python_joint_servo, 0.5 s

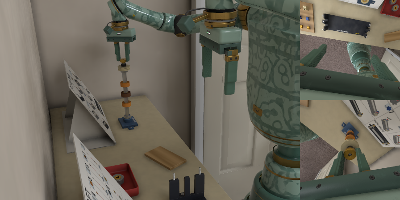R joints 73 50 -43 74 129 -151 -164, 529 -431 301, -1 0 -100, 87 -50 -1, 29. L joints 122 57 -94 108 155 -128 99, 420 278 419, 1 -1 -100, 1 -100 1, 110. Torso joints 369. Base. Camera 722 959 671, -20 -91 -37, -97 23 -4
right.servo_j([1.277, 0.871, -0.752, 1.297, 2.251, -2.628, -2.865])
right.gripper.move(0.029)
left.servo_j([2.129, 0.991, -1.638, 1.892, 2.712, -2.232, 1.736])
left.gripper.move(0.110)
torso.move(0.369)
base.move(0.000, 0.000, 0.000)

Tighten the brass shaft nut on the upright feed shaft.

right.servo_j([1.389, 0.934, -0.973, 1.302, 2.226, -2.422, -2.077])
right.gripper.move(0.022)
